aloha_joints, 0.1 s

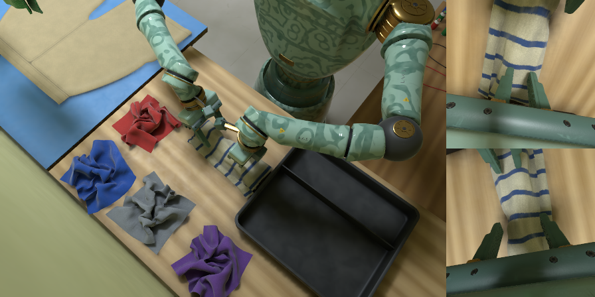R joints 87 26 -82 93 109 -74 -5, 529 11 51, -1 52 -85, 100 -1 -1, 61. L joints 103 32 -99 98 118 -92 3, 528 118 48, -1 -7 -100, -100 0 1, 23. Torso joints 213. Base. Camera 856 304 933, -32 -26 -91, -65 76 1
[1.800, 0.556, -1.723, 1.707, 2.052, -1.610, 0.053, 0.21, 1.524, 0.447, -1.434, 1.630, 1.911, -1.296, -0.086, 0.55, 0.213, 0.000, 0.000, 0.000]

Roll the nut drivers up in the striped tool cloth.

[1.802, 0.557, -1.723, 1.710, 2.055, -1.612, 0.055, 0.50, 1.528, 0.448, -1.432, 1.630, 1.917, -1.300, -0.087, 0.78, 0.213, 0.000, 0.000, 0.000]
